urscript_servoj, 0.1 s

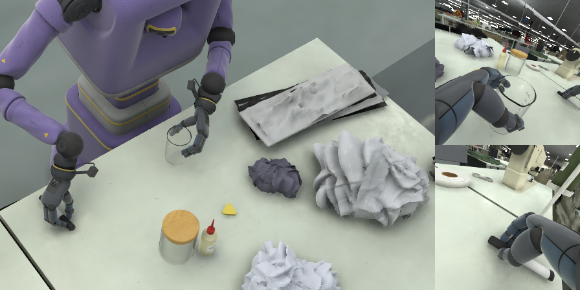R joints 0 51 1 109 11 -79 103, 457 -536 19, 34 5 -94, 18 -98 1, 12, tips 17 26 105, 26 54 106, 7 54 106. L joints 30 -1 -46 95 25 -45 59, 468 -156 84, -14 -84 -53, -99 17 0, 65, tips 16 0 106, 26 -81 107, 7 -81 107. Torso joints 276. Camera 1252 -972 1527, -39 49 -78, 65 75 15
servoj([-0.0061, 0.8893, 0.0249, 1.8977, 0.1934, -1.3793, 1.7919]) # right
rq_move(217) # right
set_thumb([0.017, 0.026, 0.105]) # right
set_index([0.026, 0.054, 0.106]) # right
set_middle([0.007, 0.054, 0.106]) # right
servoj([0.5162, -0.0233, -0.8068, 1.6581, 0.4427, -0.7923, 1.0241]) # left
rq_move(56) # left
set_thumb([0.016, 0.000, 0.106]) # left
set_index([0.026, -0.081, 0.107]) # left
set_middle([0.007, -0.081, 0.107]) # left
set_torso([0.276])

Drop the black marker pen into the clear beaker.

servoj([-0.0084, 0.8840, 0.0217, 1.8923, 0.2004, -1.3750, 1.7919]) # right
rq_move(255) # right
set_thumb([0.019, 0.043, 0.100]) # right
set_index([0.026, 0.042, 0.102]) # right
set_middle([0.007, 0.048, 0.105]) # right
servoj([0.5168, -0.0236, -0.8067, 1.6586, 0.4426, -0.7934, 1.0246]) # left
rq_move(102) # left
set_thumb([0.018, -0.017, 0.107]) # left
set_index([0.026, -0.068, 0.106]) # left
set_middle([0.007, -0.073, 0.106]) # left
